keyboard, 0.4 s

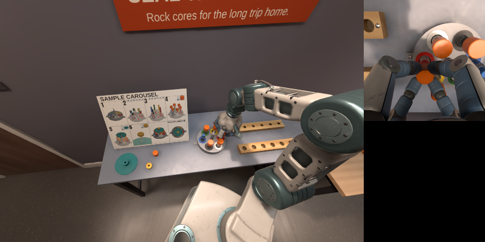R 219 619 360, 0 100 0, -79 0 62, 23, tips 0 -20 157, 21 0 156, 0 22 157, -20 0 156. Base. Head 31 55. Camera 714, 0 82 57, 100 0 0

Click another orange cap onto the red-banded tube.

> f14 s1 x15
